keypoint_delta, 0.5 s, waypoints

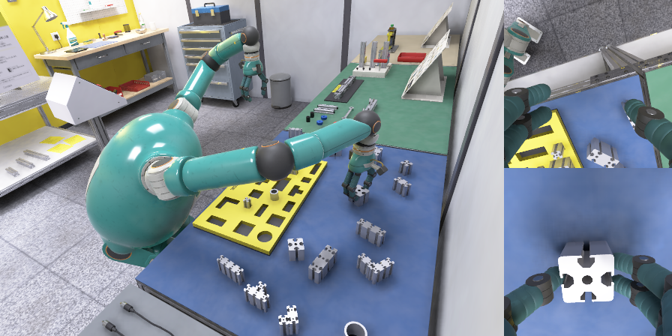R 275 615 756, 0 100 0, -84 0 -54, 41, tips 0 -30 146, 12 28 147, -12 28 147. L -31 445 1251, -1 100 0, 78 1 63, 67, tips 0 43 145, 12 -41 147, -12 -41 147. Base. Camera 655, -6 55 84, 99 11 0

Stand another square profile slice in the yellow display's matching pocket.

R466466491484499493514500505t500517495i500488497m500487497 L500500500503499502496499497t500501500i500500500m500499500 B500500500
